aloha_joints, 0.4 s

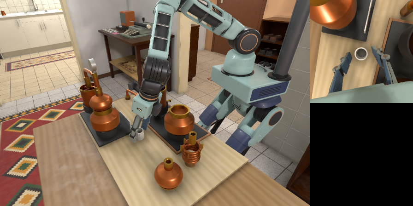R joints 17 56 56 99 106 -64 118, 564 121 805, 20 -23 -95, -75 -66 0, 69. Torso joints 285. Camera 666 660 1271, -26 -81 -53, -94 33 -5
[0.302, 0.971, 0.973, 1.734, 1.857, -1.110, 2.061, 0.50, 0.285]

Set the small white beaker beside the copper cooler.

[0.304, 0.972, 0.969, 1.736, 1.851, -1.104, 2.063, 0.50, 0.285]
